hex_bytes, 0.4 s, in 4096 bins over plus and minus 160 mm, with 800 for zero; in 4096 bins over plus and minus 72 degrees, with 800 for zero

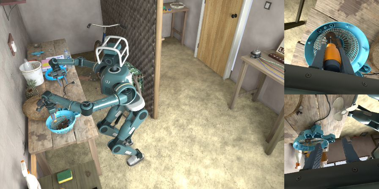R -701 1102 1567, 41 76 -51, 80 -3 60, 46. L -688 1155 1195, -4 100 -2, -58 -1 81, 28. Base. Camera 1349, -1 62 79, 100 1 0

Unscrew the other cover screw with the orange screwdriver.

80080080080080080095E7F68298057D77FEB41FFF800800800
